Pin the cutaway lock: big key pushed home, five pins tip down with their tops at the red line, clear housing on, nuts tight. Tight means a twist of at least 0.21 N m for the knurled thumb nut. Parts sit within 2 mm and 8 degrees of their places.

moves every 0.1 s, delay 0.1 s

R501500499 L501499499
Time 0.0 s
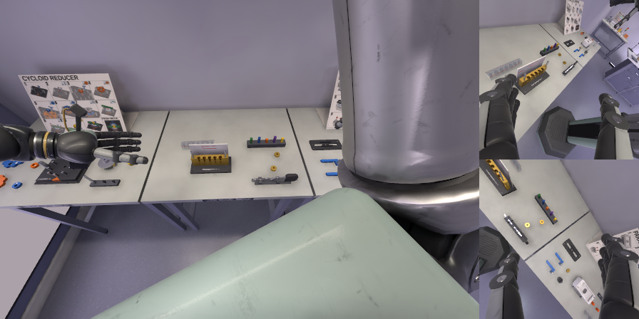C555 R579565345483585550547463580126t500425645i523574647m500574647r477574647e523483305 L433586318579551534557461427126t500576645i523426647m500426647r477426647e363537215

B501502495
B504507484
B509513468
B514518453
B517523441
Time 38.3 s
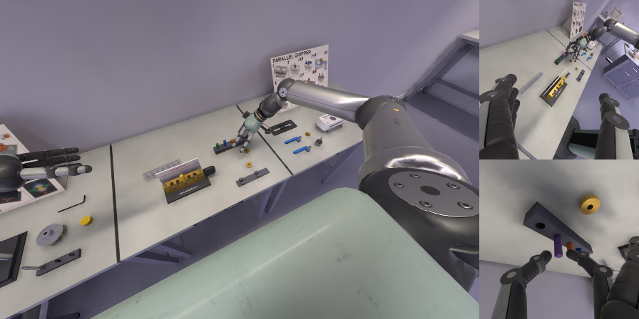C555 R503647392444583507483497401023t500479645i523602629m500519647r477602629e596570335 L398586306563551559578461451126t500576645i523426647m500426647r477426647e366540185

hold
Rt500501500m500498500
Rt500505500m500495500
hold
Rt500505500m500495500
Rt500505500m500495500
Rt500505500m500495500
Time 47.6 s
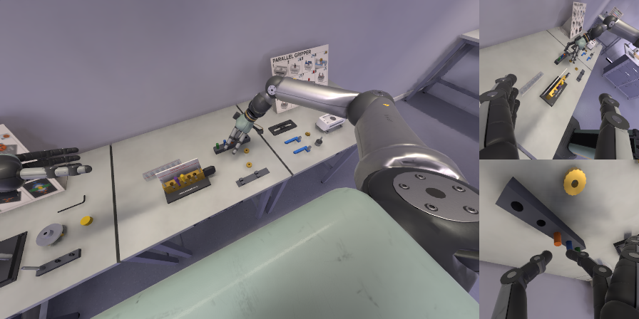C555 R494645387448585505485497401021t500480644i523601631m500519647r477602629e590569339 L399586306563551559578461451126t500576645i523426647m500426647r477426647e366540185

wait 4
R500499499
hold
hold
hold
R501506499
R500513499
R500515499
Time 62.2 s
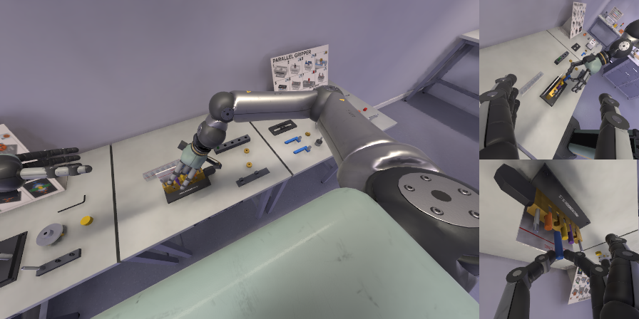C555 R452628331445583507483497402008t500487644i523579645m500513646r477578645e562570346 L399586306563551559578461451126t500576645i523426647m500426647r477426647e366540185

hold
hold
R502506500
R501512499
R501513499
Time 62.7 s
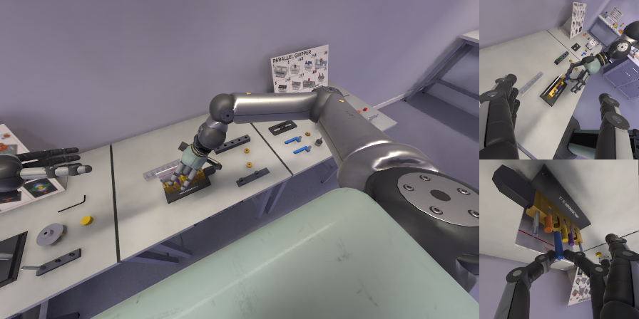C555 R452630331445583507483497402008t500487644i523579645m500513646r477578645e563571346 L399586306563551559578461451126t500576645i523426647m500426647r477426647e366540186

R501511500
R501511500
R501511499
R501512499
R501512499
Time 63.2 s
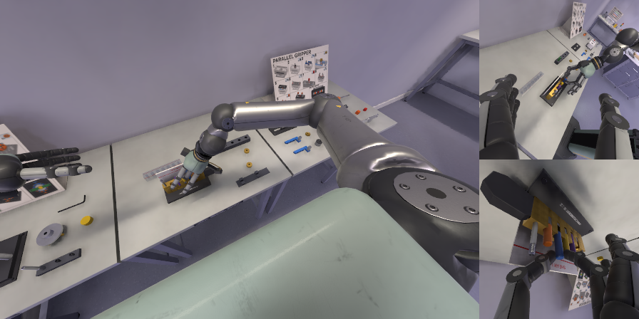C555 R452637331445583507483497402008t500487644i523579645m500513646r477578645e563575345 L399586306563551559578461451126t500576645i523426647m500426647r477426647e366540186

R501507500
hold
hold
Rt500505498m500492497
R501499499500500500500t500500499m500499500
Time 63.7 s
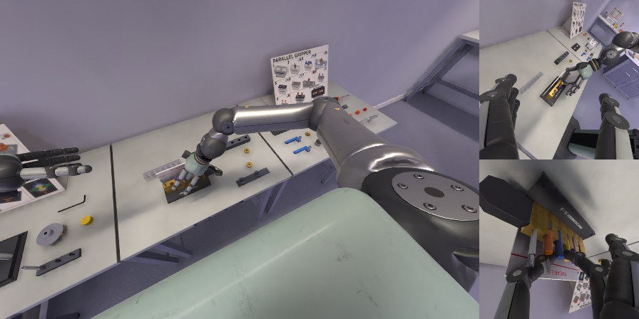C555 R451640331445583507483497402008t500487644i523579645m500513646r477578645e564577344 L399586306563551559578461451126t500576645i523426647m500426647r477426647e366540186

Rt500499500m500501500
hold
Rt500499500m500501500
Rm500501500
Rt500495500m500504500
hold
Rt500495500m500502500
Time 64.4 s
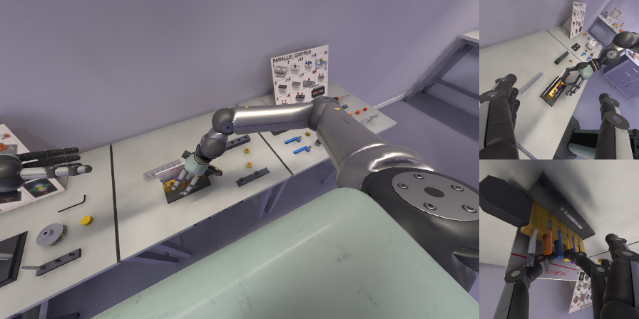C555 R451640331445583507483497402014t500484645i523579645m500516647r477578645e563577344 L399586306563551559578461451126t500576645i523426647m500426647r477426647e366540186

hold
Rt500497500
hold
R502492501
R502479502
R504467505t500499500
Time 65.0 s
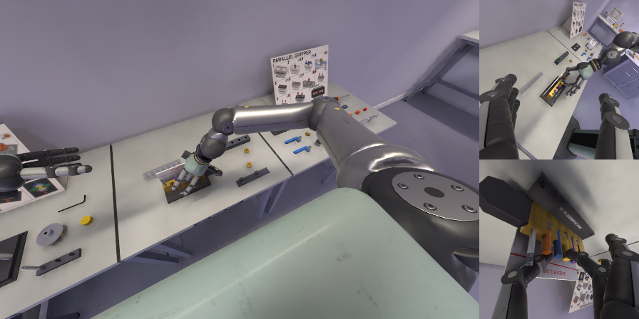C555 R452639331445583507482497402020t500480644i523579645m500518647r477578645e563577344 L399586307563551559578461451126t500576645i523426647m500426647r477426647e366540186

R508462512i500511494r500512494
R514466522i500514492m500501500r500517490
R520478533501500501500i500514492r500517489
R523492540i500513491r500512491e528490497
R524502542i500511492r500509492
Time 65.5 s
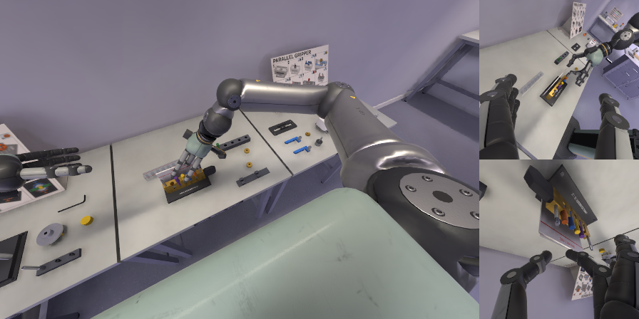C555 R457622341445583508482497402021t500479645i523591638m500518647r477592637e570567346 L399586306563551559578461451126t500576645i523426647m500426647r477426647e366540186

R524510542r500506495
R523518539i500505496r500504496
R521524535500500501500
R520528534
R519529531501501501500r500501499
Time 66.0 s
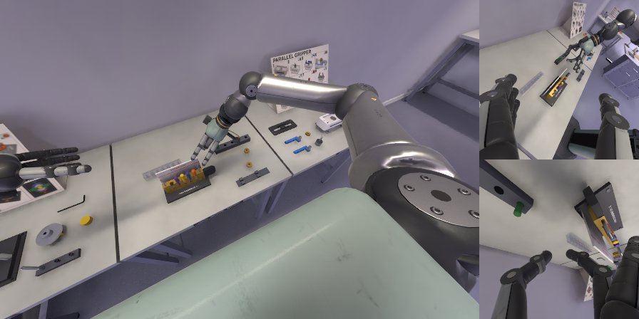C555 R468629363444582507483497402022t500479645i523602629m500519647r477601630e582567343 L399585306563551559578461451126t500576645i523426647m500426647r477426647e366540185

R518528529r500501500
R514522523r500500501
R509514515r500500501
R505507508
R503503503
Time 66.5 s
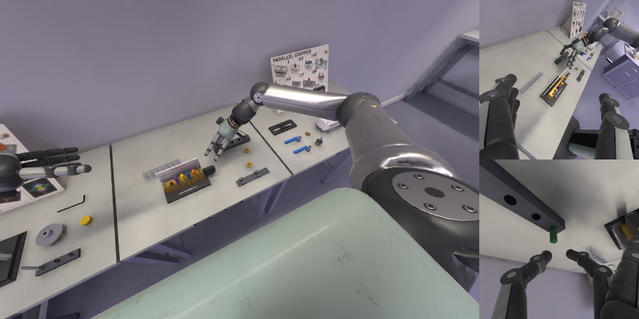C555 R476642377443582508482497402022t500479645i523603629m500519647r477603629e584572341 L399585306563551559578461451126t500576645i523426647m500426647r477426647e366540185

Rr500501499
R501500500
R501499500
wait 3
R501505499
R500512499
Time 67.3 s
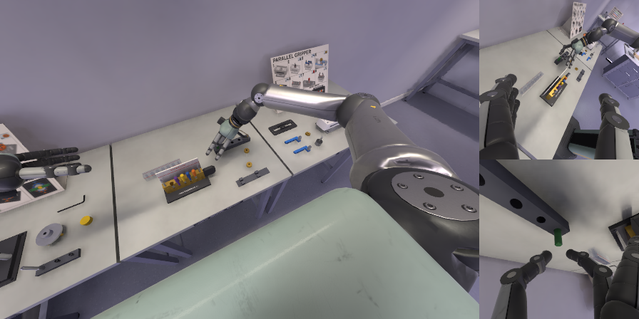C555 R476643378443582508482497402022t500479645i523603629m500519647r477601631e584572341 L399585306563551559578461451126t500576645i523426647m500426647r477426647e366540185

R500514499
R500510499
R501506499
hold
hold
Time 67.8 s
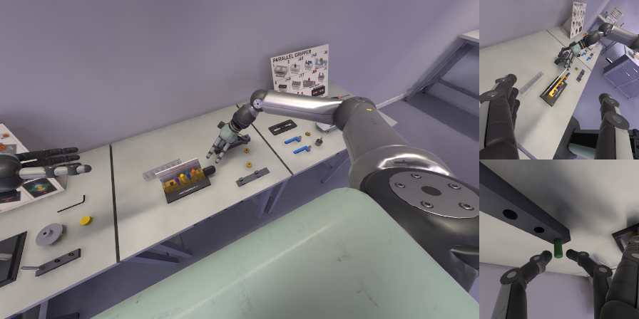C555 R476649378443582508482497402022t500479645i523603629m500519647r477601631e584575340 L399585306563551559578461451126t500576645i523426647m500426647r477426647e366540185

Rt500501500m500498500
Rt500504500m500495500
hold
Rt500504500m500495500
Rt500504500m500495500
Rt500504500m500495500
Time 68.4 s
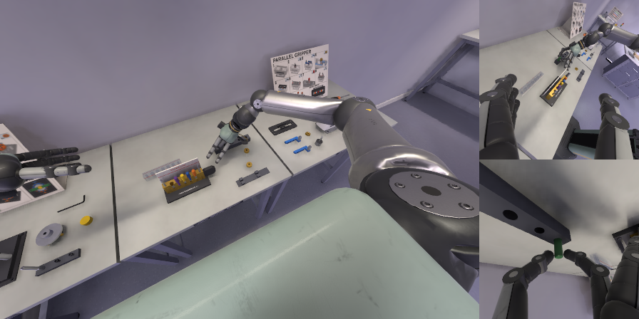C555 R476649378443582508482498402014t500483644i523603629m500514647r477601631e584575340 L399585306563551559578461451126t500576645i523426647m500426647r477426647e366540185

Rt500502501m500499500
Rt500503499i500499500m500494497r500501499
Rt500506497i500496503m500488494r500498502
Rt500510495i500493506m500483492r500494505
R501498499i500493505m500485493r500492506
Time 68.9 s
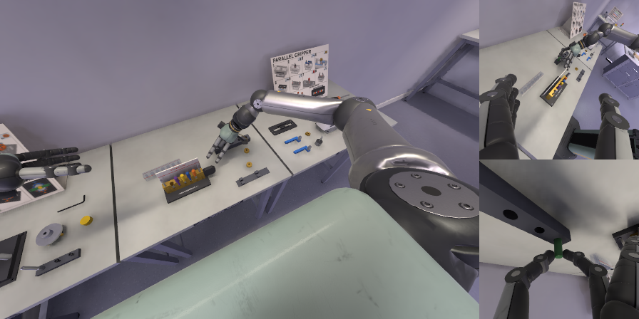C555 R476649378443582508482498402010t500484645i523599632m500512646r477600631e584575340 L399585306563551559578461451126t500576645i523426647m500426647r477426647e366540185

R501487499i500495504m500485494r500492506
R499474497i500496503r500493505
R491469486i500498501r500493504e498487504
R482468474r500494504e493488505
R478469468500499500500r500495503
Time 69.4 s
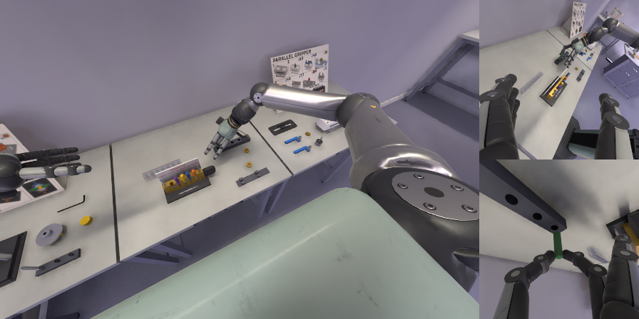C555 R474640375443582509482498402008t500485644i523590639m500511646r477590639e584571341 L399585306563551559578461451126t500576645i523426647m500426647r477426647e366540185

R476469466i500497502r500494503
R475471465i500495503r500496502
R475471465
R474475463i500497501r500497501
R473479461i500498501
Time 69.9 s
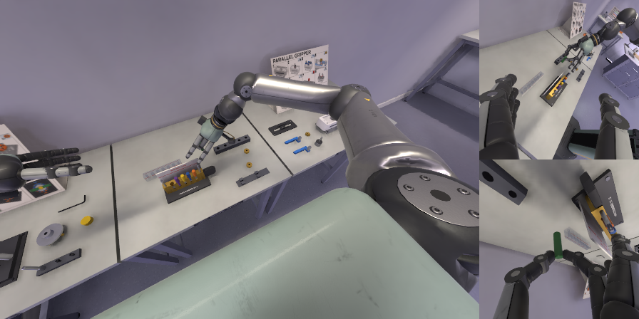C555 R461625357443582508482498402008t500485644i523585642m500511646r477583643e576567344 L399586306563551559578461451126t500576645i523426647m500426647r477426647e366540185

R471484459i500498501r500497501
R471489459499499500500i500496502r500497501e464495506
R471494459e461496504
R471499458e460500502
R474510463
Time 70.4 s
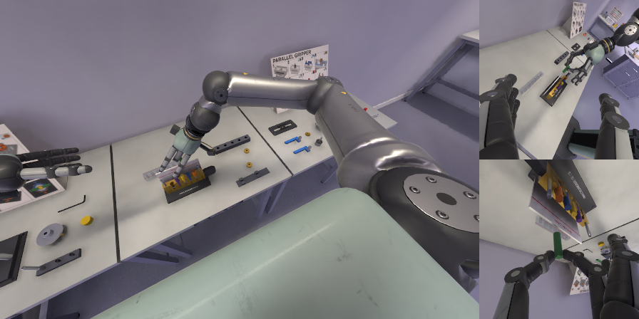C555 R445618335443582507483497401008t500485644i523581644m500511646r477578645e557565348 L399586306563551559578461451126t500576645i523426647m500426647r477426647e366540186

R479519468
R488523480i500498500
R496522492500500501500
R501514498
R502505499
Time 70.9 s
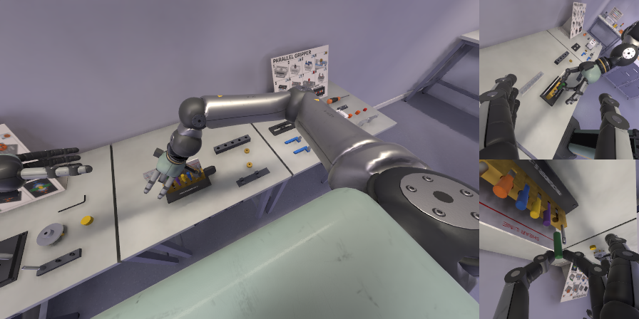C555 R436627322443582507483497401008t500485644i523578645m500511646r477578645e545571346 L399586306563551559578461451126t500576645i523426647m500426647r477426647e367540186

R501501500
hold
R501500499
R502499499
hold
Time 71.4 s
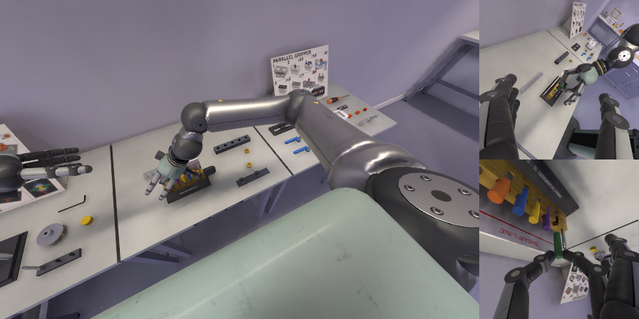C555 R435629322443582507483497401008t500485644i523578644m500511646r477578645e545572345 L399586306563551559578461451126t500576645i523426647m500426647r477426647e366540186

hold
R503506500
R504514500
R503516500
R502514501
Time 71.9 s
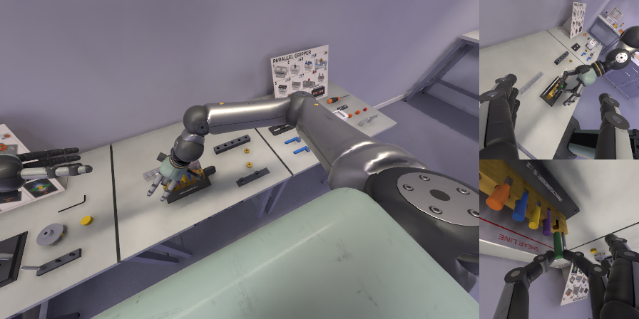C555 R436632322443582507483497401008t500485644i523578644m500511646r477578645e546574345 L399586306563551559578461451126t500576645i523426647m500426647r477426647e366540186

R501514500
R501513500
R501508499
hold
hold
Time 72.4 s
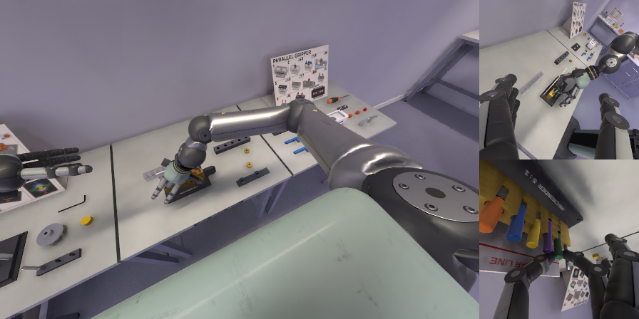C555 R436639322443582507483497401008t500485644i523578644m500511646r477578645e548579344 L399586306563551559578461451126t500576645i523426647m500426647r477426647e366540186

hold
Rt500505498m500492497
Rt500501500m500500501
Rt500499500m500501500
hold
Rt500499500m500500499
Rt500499500i500502499m500501500r500502499
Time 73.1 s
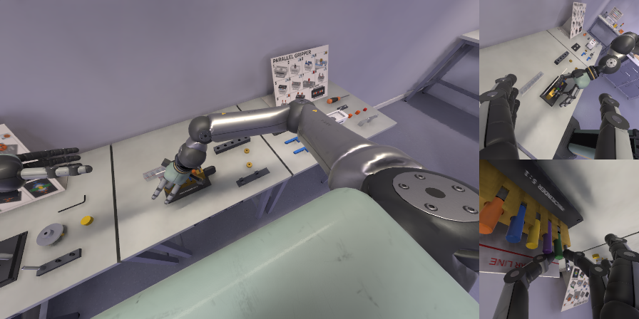C555 R436639322443582507483497401012t500484644i523578644m500513647r477578645e548579344 L399586306563551559578461451126t500576645i523426647m500426647r477426647e366540186

Rt500496500m500504500
Rt500495499m500505499
Rm500503500
Rt500498500i500509496m500503500r500509496
R501491500t500500501i500515492r500512493
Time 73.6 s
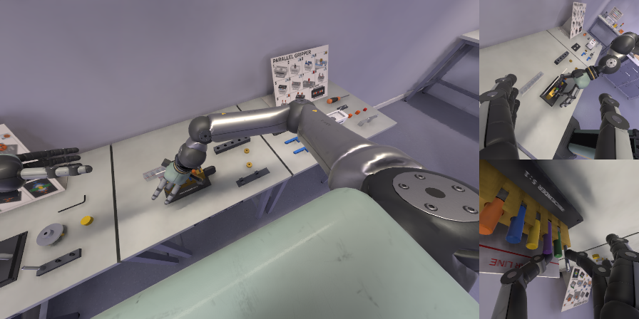C555 R436639322443582507483497401020t500480644i523580644m500517646r477579644e547579344 L399586306563551559578461451126t500576645i523426647m500426647r477426647e366540186

R500476501501498500500i500513493r500512493
R498468503503494498500i500511493r500512492
R495470506505488497500i500508494r500511493
R493474509506484496500i500507494r500508494e486473504
R493478510506484495500r500506495e487473504
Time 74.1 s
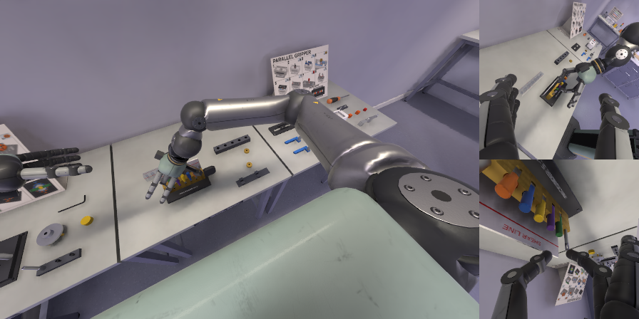C555 R435628324444583505493502400022t500480645i523597634m500519647r477596634e544571346 L399586306563551559578461451126t500576645i523426647m500426647r477426647e366540186

R492479510507484495500i500504496
R492480510507483496500i500504496
R492481510506483496500i500506494
R493481510507484496500
R492481510507484496500
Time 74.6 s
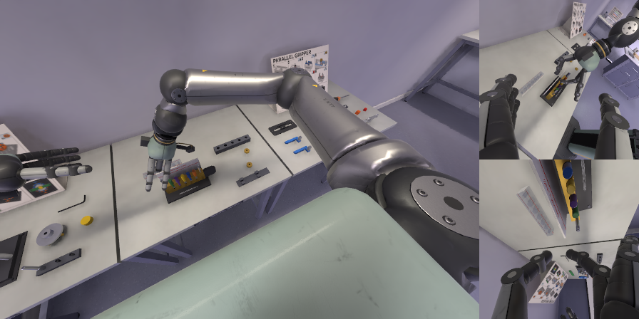C555 R430617330451587499525513404022t500480645i523598633m500519647r477602630e537558347 L399586306563551559578461451126t500576645i523426647m500426647r477426647e366540186

R491483511507484495500i500504496
R490486512507484496500
R489489512507483496500
R489493513507484496500e478475491
R488495515507484496500e477473489
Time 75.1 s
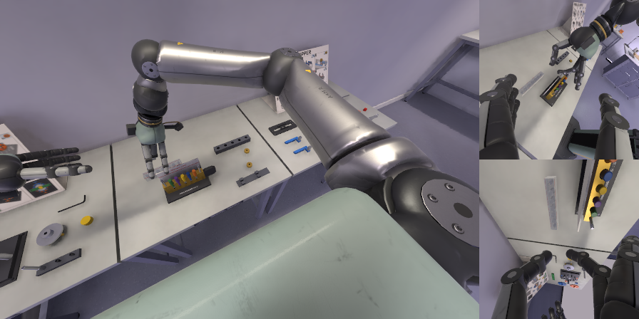C555 R424609336459591496554521419022t500480645i523598633m500519647r477602630e527547344 L399586306563551559578461451126t500576645i523426647m500426647r477426647e366540186

R488497515507484496500i500504496
R488501514507484496500
R490505512507484495500
R492507510507483496500
R494511507507483496500i500504496
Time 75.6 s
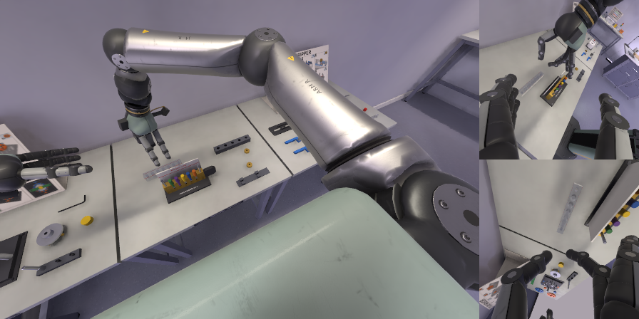C555 R417609344468595497578524442022t500480645i523598633m500519647r477602630e514537337 L399586306563551559578461451126t500576645i523426647m500426647r477426647e366540186

R497514505507484496500
R498517502507484496500
R500520500507484496500
R501522499507484496500i500504496
R502522499507484496500
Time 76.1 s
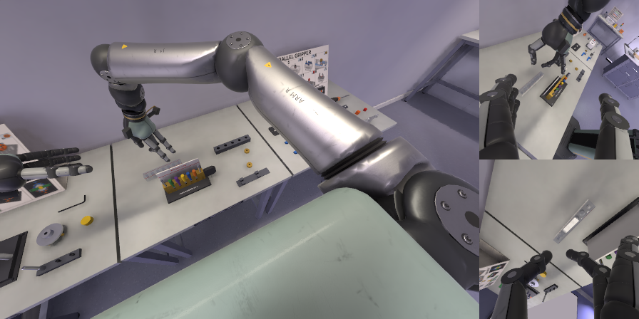C555 R415618347476597500594523473022t500480645i523598633m500519647r477602630e504537331 L399586306563551559578461451126t500576645i523426647m500426647r477426647e367540186

R502522498507484496500
R501522498507484496500
R501522499507483496500i500504496
R502522498507484496500
R502522499507484496500
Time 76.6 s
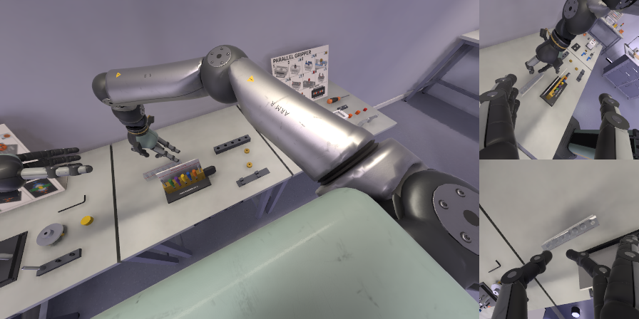C555 R415631347483598506598516506022t500480645i523597634m500519647r477602630e498541326 L399586306563551559578461451126t500576645i523426647m500426647r477426647e367540186

R502521499507484496500
R501522498507484496500i500504497
R502522498507484496500
R502520498506485496500e489515492
R502515499505488497500i500504496e492515494
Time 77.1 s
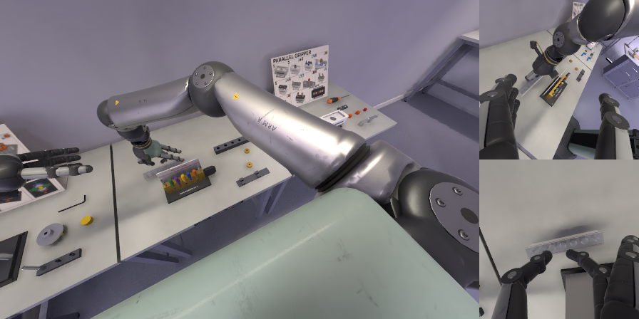C555 R415643347488598514593506537022t500480645i523598633m500519647r477602630e492545321 L399586306563551559578461451126t500576645i523426647m500426647r477426647e367540186

R502510499503492498500
R502505500502496499500i500504497
R501502499501498500500e497507497
Re499508498
Ri500501499
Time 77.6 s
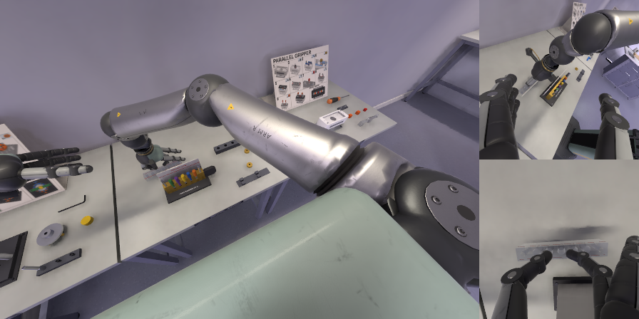C555 R415649347490598518586500550022t500480645i523601630m500519647r477602630e490550319 L399586306563551559578461451126t500576645i523426647m500426647r477426647e367540186

hold
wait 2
Rt500499500m500501500
Rt500487503m500513503
Rt500458502m500539503
Rt500434491i500500499m500567491r500500499
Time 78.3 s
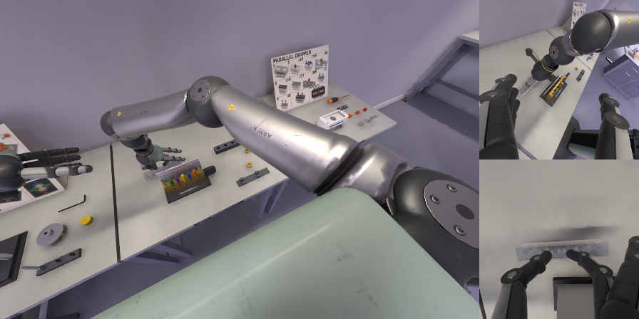C555 R415649347490598518586500550026t500478645i523602629m500521647r477602630e490551320 L399586306563551559578461451126t500576645i523426647m500426647r477426647e367540186

Rt500433482m500564485
Rt500450478m500548479
Rt500471482m500526484r500501499
Rt500485488
hold
